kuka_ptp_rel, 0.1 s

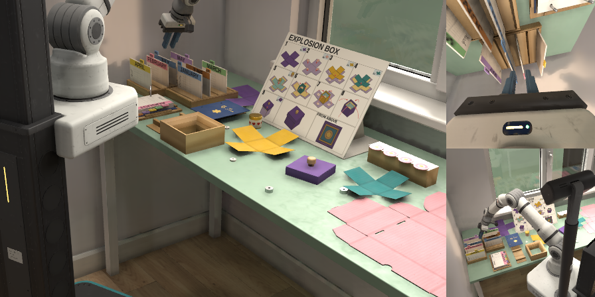R joints -5 51 83 42 41 -85, 719 160 154, 16 46 -87, -87 49 10, 20. Torso joints 576. Base. Camera -1118 -1030 713, 81 43 -40, 47 -88 3

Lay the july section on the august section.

PTP_REL {A1 -0.02, A2 1.87, A3 -1.58, A4 -0.47, A5 -0.44, A6 -0.72}
